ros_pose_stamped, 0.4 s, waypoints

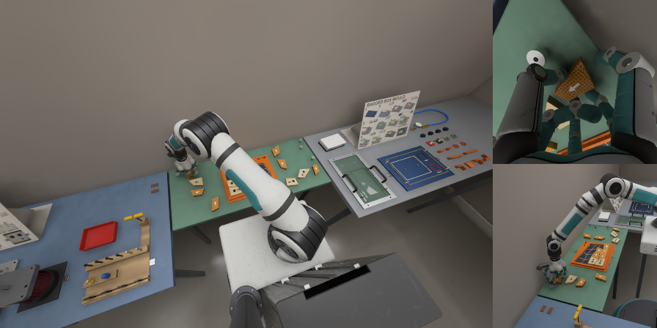R 595 335 21, 0 0 -100, -13 -99 0, 40, tips 0 -32 147, 58 -19 147, 15 21 147, -15 21 147, 20 7 93. Base. Camera 11 168 867, 53 -17 -83, -30 -95 0
pose: {position: {x: 0.5945, y: 0.3346, z: 0.0210}, orientation: {x: 0.998, y: -0.066, z: -0.001, w: 0.001}}
gripper: {position: 0.0397}
thumb: {thumb_x: 0.0000, thumb_y: -0.0316, thumb_z: 0.1472}
index: {index_x: 0.0583, index_y: -0.0191, index_z: 0.1466}
middle: {middle_x: 0.0154, middle_y: 0.0212, middle_z: 0.1471}
ring: {ring_x: -0.0150, ring_y: 0.0210, ring_z: 0.1469}
little: {little_x: 0.0199, little_y: 0.0067, little_z: 0.0933}
base: {forward: 0.0000, left: 0.0000, turn_left: 0.000}

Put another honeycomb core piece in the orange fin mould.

pose: {position: {x: 0.5946, y: 0.3347, z: 0.0208}, orientation: {x: 0.998, y: -0.066, z: -0.001, w: 0.001}}
gripper: {position: 0.0219}
thumb: {thumb_x: 0.0000, thumb_y: -0.0270, thumb_z: 0.1450}
index: {index_x: 0.0579, index_y: -0.0192, index_z: 0.1466}
middle: {middle_x: 0.0111, middle_y: 0.0153, middle_z: 0.1448}
ring: {ring_x: -0.0118, ring_y: 0.0153, ring_z: 0.1451}
little: {little_x: 0.0200, little_y: 0.0067, little_z: 0.0932}
